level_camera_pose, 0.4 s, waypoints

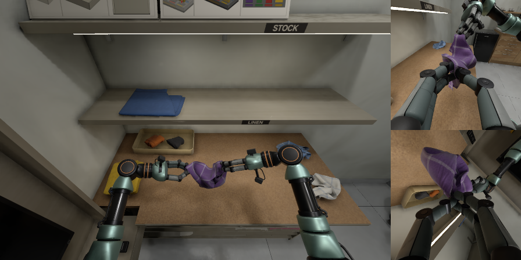R 120 516 350, -86 48 16, -45 -58 -68, 0, tips 0 -7 145, 12 4 146, -12 0 147. L -32 550 348, 96 23 14, 15 0 -99, 0, tips 0 4 146, 12 -3 147, -12 -3 147. Base. Head 0 42. Camera 1619, 0 67 74, 100 0 0
R530629337414548516455442432000t500500500i500500500m500500500 L492637337596523514515500401000t500500500i500500500m500500500 B500500500 E500500

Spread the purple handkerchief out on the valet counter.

R533635337412544518454428447000t500525485i500481490m500481488 L493628337594527520520499402000t500474484i500523487m500520489 B500499500
